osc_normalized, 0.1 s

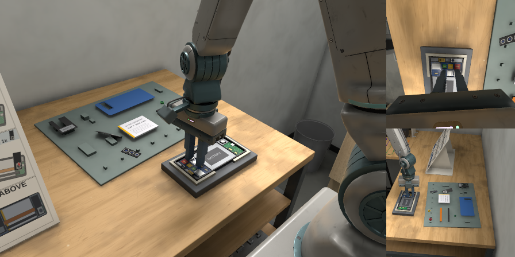R 409 -11 36, 0 0 -100, 99 13 0, 20. Camera 33 378 479, 59 -58 -56, -67 -74 7

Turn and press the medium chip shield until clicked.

[0.000, -0.005, -0.003, 0.000, -0.002, 0.109, 0.64]
